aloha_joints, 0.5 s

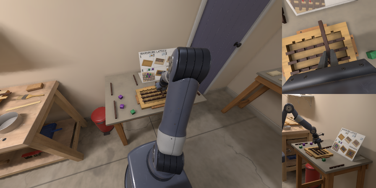R joints 25 32 95 6 30 -30, 528 -202 77, 39 -12 -91, -2 -99 12, 11. Torso joints 468. Base. Camera 17 130 653, 65 -20 -73, -29 -96 0
[0.431, 0.562, 1.653, 0.110, 0.515, -0.517, 0.10, 0.468, 0.000, 0.000, 0.000]

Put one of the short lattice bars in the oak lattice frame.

[0.521, 0.598, 1.686, 0.165, 0.448, -0.654, 0.00, 0.468, 0.000, 0.000, 0.000]
